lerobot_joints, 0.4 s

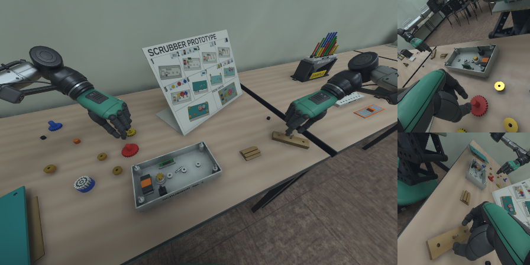R joints 105 60 -83 69 127 -96 -96, 559 -328 49, -2 6 -100, -30 95 7, 24, tips 15 20 125, 15 74 125, 6 43 74, -9 40 66, -21 40 59. L joints 101 62 -76 89 128 -90 -76, 519 241 74, -8 -7 -99, 26 96 -9, 1, tips 15 -35 124, 16 -59 125, 6 -43 74, -10 -40 66, -21 -39 59. Torso joints 92. Base. Head 0 26. Camera 244 0 372, 69 0 -72, 0 -100 0
{"right_j1.pos": 104.9, "right_j2.pos": 59.8, "right_j3.pos": -82.9, "right_j4.pos": 69.3, "right_j5.pos": 127.1, "right_j6.pos": -96.4, "right_j7.pos": -95.7, "right_grip.pos": 25, "right_thumb_x.pos": 15.3, "right_thumb_y.pos": 19.7, "right_thumb_z.pos": 124.7, "right_index_x.pos": 15.2, "right_index_y.pos": 74.2, "right_index_z.pos": 125.2, "right_middle_x.pos": 6.3, "right_middle_y.pos": 43.2, "right_middle_z.pos": 74.4, "right_ring_x.pos": -9.5, "right_ring_y.pos": 39.9, "right_ring_z.pos": 66.1, "right_little_x.pos": -21.4, "right_little_y.pos": 39.5, "right_little_z.pos": 58.9, "left_j1.pos": 101.3, "left_j2.pos": 62.5, "left_j3.pos": -76.0, "left_j4.pos": 88.9, "left_j5.pos": 127.7, "left_j6.pos": -89.7, "left_j7.pos": -76.3, "left_grip.pos": 1, "left_thumb_x.pos": 14.9, "left_thumb_y.pos": -34.5, "left_thumb_z.pos": 124.1, "left_index_x.pos": 15.7, "left_index_y.pos": -58.7, "left_index_z.pos": 125.1, "left_middle_x.pos": 6.5, "left_middle_y.pos": -43.1, "left_middle_z.pos": 73.7, "left_ring_x.pos": -9.9, "left_ring_y.pos": -40.4, "left_ring_z.pos": 65.7, "left_little_x.pos": -21.0, "left_little_y.pos": -39.1, "left_little_z.pos": 59.1, "t1.pos": 91.7, "forward.pos": 0.0, "left.pos": 0.0, "turn_left.pos": 0.0, "pan.pos": 0.0, "tilt.pos": 25.6}

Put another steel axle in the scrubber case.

{"right_j1.pos": 103.2, "right_j2.pos": 59.7, "right_j3.pos": -82.9, "right_j4.pos": 68.7, "right_j5.pos": 126.7, "right_j6.pos": -95.5, "right_j7.pos": -97.2, "right_grip.pos": 14, "right_thumb_x.pos": 15.3, "right_thumb_y.pos": 28.0, "right_thumb_z.pos": 124.7, "right_index_x.pos": 15.3, "right_index_y.pos": 68.4, "right_index_z.pos": 125.3, "right_middle_x.pos": 6.2, "right_middle_y.pos": 43.3, "right_middle_z.pos": 74.2, "right_ring_x.pos": -9.5, "right_ring_y.pos": 39.8, "right_ring_z.pos": 66.1, "right_little_x.pos": -21.3, "right_little_y.pos": 39.6, "right_little_z.pos": 58.5, "left_j1.pos": 101.3, "left_j2.pos": 62.5, "left_j3.pos": -76.0, "left_j4.pos": 88.9, "left_j5.pos": 127.7, "left_j6.pos": -89.7, "left_j7.pos": -76.3, "left_grip.pos": 1, "left_thumb_x.pos": 14.8, "left_thumb_y.pos": -34.7, "left_thumb_z.pos": 124.1, "left_index_x.pos": 15.3, "left_index_y.pos": -58.7, "left_index_z.pos": 125.1, "left_middle_x.pos": 6.4, "left_middle_y.pos": -43.0, "left_middle_z.pos": 73.0, "left_ring_x.pos": -10.0, "left_ring_y.pos": -40.4, "left_ring_z.pos": 65.4, "left_little_x.pos": -21.4, "left_little_y.pos": -39.2, "left_little_z.pos": 58.7, "t1.pos": 91.7, "forward.pos": -0.1, "left.pos": -0.1, "turn_left.pos": 0.0, "pan.pos": 0.0, "tilt.pos": 25.7}
